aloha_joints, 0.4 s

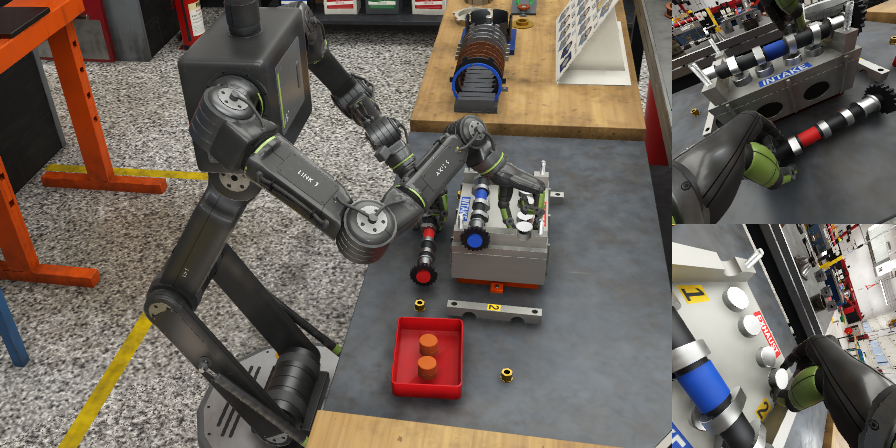R joints 59 20 -66 93 22 -85 35, 569 -68 116, 13 -30 -94, 94 34 2, 17, tips 15 24 125, 15 68 126, 6 44 69, -10 41 61, -21 40 55. L joints 17 37 -57 127 6 -69 75, 362 49 17, 1 -36 -93, -100 1 -2, 19, tips 15 -23 124, 15 -71 125, 7 -44 74, -10 -40 66, -21 -39 59. Torso joints 463. Base. Camera 560 -1371 1026, -23 79 -57, 97 22 -7
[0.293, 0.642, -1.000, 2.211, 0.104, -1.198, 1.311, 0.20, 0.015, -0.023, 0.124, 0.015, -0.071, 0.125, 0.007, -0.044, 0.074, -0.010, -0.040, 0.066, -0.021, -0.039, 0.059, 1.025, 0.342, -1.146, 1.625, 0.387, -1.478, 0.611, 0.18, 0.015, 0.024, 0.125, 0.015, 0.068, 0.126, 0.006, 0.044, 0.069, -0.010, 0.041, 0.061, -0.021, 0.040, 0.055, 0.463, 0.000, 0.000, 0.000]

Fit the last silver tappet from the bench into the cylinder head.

[0.293, 0.642, -1.000, 2.210, 0.105, -1.198, 1.310, 0.20, 0.015, -0.023, 0.124, 0.015, -0.070, 0.125, 0.007, -0.044, 0.074, -0.010, -0.040, 0.065, -0.021, -0.039, 0.059, 1.021, 0.341, -1.148, 1.621, 0.385, -1.473, 0.611, 0.24, 0.015, 0.019, 0.125, 0.015, 0.073, 0.126, 0.006, 0.044, 0.067, -0.010, 0.042, 0.059, -0.021, 0.040, 0.054, 0.463, 0.000, 0.000, 0.000]
